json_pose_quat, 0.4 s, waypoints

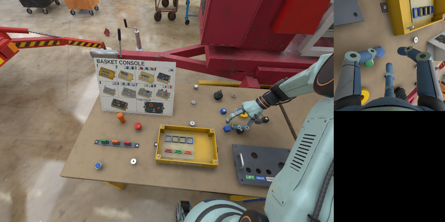R 436 -75 80, -19 57 -80, 70 65 29, 43, tips 0 -30 146, 25 15 147, -26 14 147. Base. Camera 42 216 701, 57 5 -82, 10 -100 0
{"arm": {"position": [0.436, -0.075, 0.080], "rotation": [0.202, -0.342, -0.885, -0.242], "gripper": 0.043, "thumb": [0.000, -0.030, 0.146], "index": [0.025, 0.015, 0.147], "middle": [-0.026, 0.014, 0.147]}, "base": [0.000, 0.000, 0.000]}

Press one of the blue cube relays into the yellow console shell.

{"arm": {"position": [0.440, -0.101, 0.062], "rotation": [0.212, -0.354, -0.871, -0.266], "index": [0.025, 0.015, 0.146]}}
